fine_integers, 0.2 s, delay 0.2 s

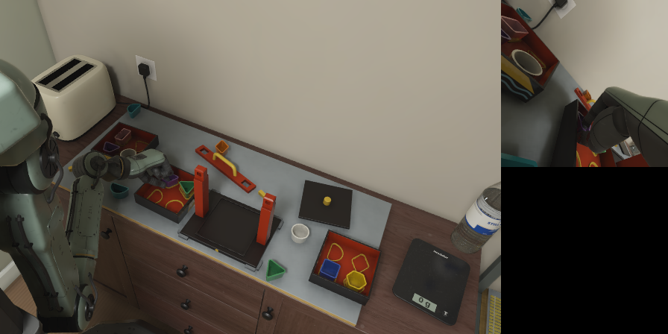R 483 31 851, 22 -37 -90, 93 -18 31, 0, tips 19 45 149, 22 65 151, 8 54 76, -13 51 67. Base. Camera -177 -501 1798, 64 25 -72, 42 -90 7
48312,3069,85112,21227,16586,-791,0,1872,4543,14870,2197,6521,15082,817,5424,7565,-1338,5135,6741,0,0,0

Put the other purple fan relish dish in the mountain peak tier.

48311,3064,85053,21226,16586,-793,664,1960,3671,14874,2100,7549,14973,818,5424,7765,-1338,4935,7341,3,0,-1
